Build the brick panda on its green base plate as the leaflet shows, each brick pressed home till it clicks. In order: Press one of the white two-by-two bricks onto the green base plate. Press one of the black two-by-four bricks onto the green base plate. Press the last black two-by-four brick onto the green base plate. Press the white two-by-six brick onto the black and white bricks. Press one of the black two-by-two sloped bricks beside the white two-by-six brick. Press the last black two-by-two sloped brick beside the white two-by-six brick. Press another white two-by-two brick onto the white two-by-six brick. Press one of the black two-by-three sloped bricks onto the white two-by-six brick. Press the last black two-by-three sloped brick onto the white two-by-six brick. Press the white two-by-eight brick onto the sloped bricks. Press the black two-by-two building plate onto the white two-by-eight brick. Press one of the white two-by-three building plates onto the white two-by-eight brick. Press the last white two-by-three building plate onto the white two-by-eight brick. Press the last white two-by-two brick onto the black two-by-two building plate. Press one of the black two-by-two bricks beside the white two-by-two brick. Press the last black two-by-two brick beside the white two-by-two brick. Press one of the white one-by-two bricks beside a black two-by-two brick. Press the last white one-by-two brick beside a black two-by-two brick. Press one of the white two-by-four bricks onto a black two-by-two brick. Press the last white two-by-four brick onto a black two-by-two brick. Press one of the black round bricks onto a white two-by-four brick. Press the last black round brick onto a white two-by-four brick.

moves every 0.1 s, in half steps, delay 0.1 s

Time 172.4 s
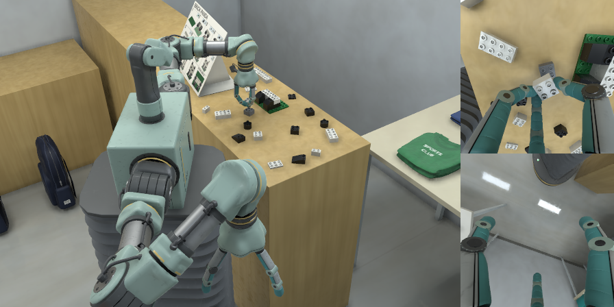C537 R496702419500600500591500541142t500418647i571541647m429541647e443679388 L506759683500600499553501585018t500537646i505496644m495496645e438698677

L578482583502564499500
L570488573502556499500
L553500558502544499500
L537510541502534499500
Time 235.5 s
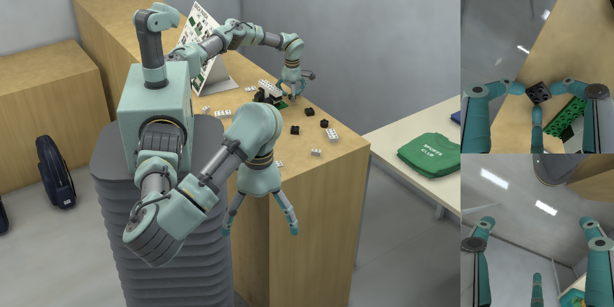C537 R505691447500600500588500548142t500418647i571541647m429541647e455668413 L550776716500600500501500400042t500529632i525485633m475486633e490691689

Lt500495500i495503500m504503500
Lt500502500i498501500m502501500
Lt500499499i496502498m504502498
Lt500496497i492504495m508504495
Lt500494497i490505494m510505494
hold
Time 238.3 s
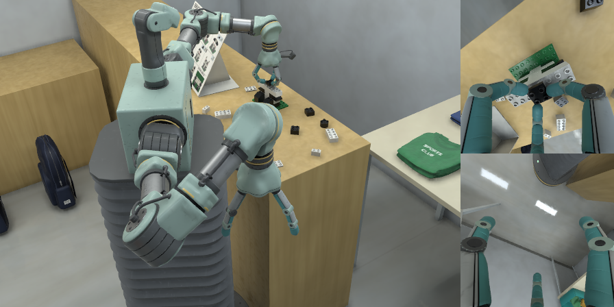C537 R505691447500600500588500548142t500418647i571541647m429541647e455668413 L526753705500600500552500414033t500524632i522488633m478488632e457684701

L496508501
L497506500
L497506500
hold
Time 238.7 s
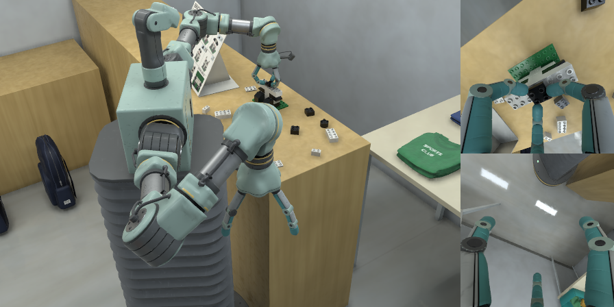C537 R505691447500600500588500548142t500418647i571541647m429541647e455668413 L526754705501600499552499414033t500524632i522488633m478488632e456685701

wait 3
L497498500
L497494500
L499494498
L499496498502500499500
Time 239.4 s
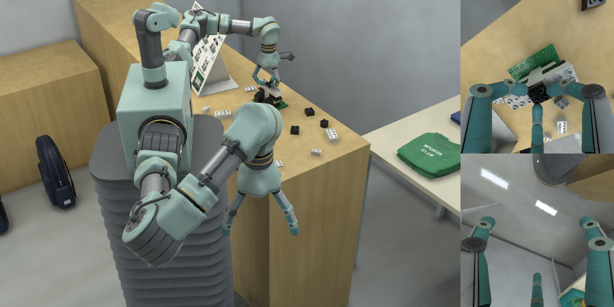C537 R505691447500600500588500548142t500418647i571541647m429541647e455668413 L526755705501600499552499414033t500524631i522488633m478488632e456685701

L498500497
L498502497
hold
hold
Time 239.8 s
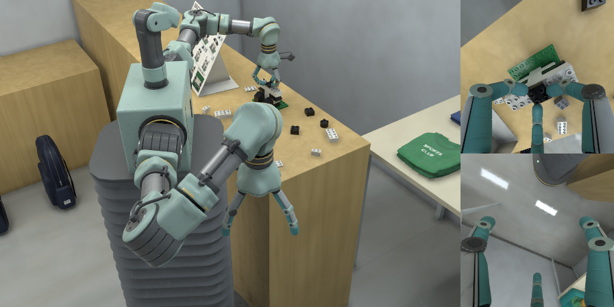C537 R505691447500600500588500548142t500418647i571541647m429541647e455668413 L526755705501600500552499414033t500524631i522488633m478488632e456685701

L497500500
Lt500495498i488504493m512505493
hold
Lt500496499i490503495m509504495
Lt500499500i497501499m503502499
Lt500501500i501500500m499500500
Lt500502500i502499500m498499500
Lt500504500i503498500m497498500
hold
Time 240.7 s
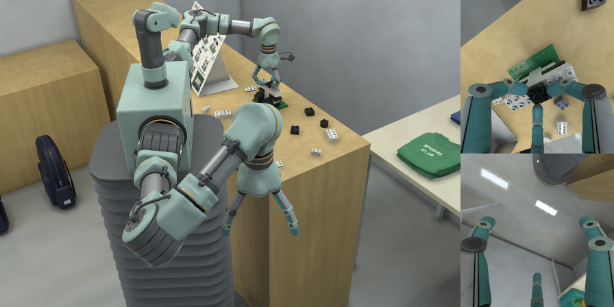C537 R505691447500600500588500548142t500418647i571541647m429541647e455668413 L526755705501600499552499414036t500526632i523488633m477488632e456685701

hold
Li501499500m499499500
Lt500501501
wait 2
L499480498
L497466500
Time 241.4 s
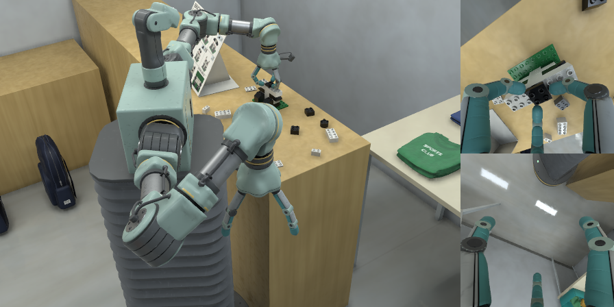C537 R505691447500600500588500548142t500418647i571541647m429541647e455668413 L526755705501600499552499414042t500529632i525486633m475486633e456685701

L497464500
hold
hold
hold
